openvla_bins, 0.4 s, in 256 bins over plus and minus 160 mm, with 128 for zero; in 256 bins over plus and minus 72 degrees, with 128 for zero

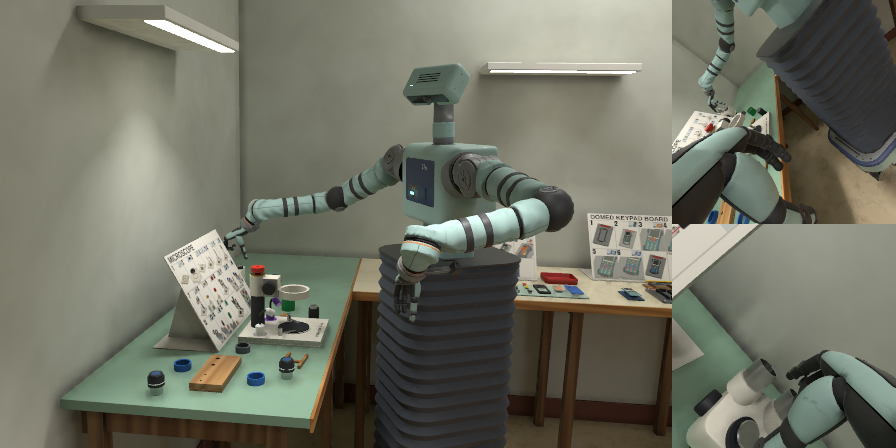R -381 117 2086, -5 98 17, -100 -6 5, 61, tips 13 -11 103, 13 89 104, 5 37 62. L 156 198 1258, -2 98 17, 25 17 -95, 50, tips 13 -8 105, 20 -70 106, 5 -70 105. Base. Camera 631, 2 -98 -17

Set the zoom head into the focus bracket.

128 135 129 128 129 128 192 128 128 128 128 128 128 128 128 128 128 128 128 128 128 128 159 128 128 128 128 128 128 128 128 128 128 128 128
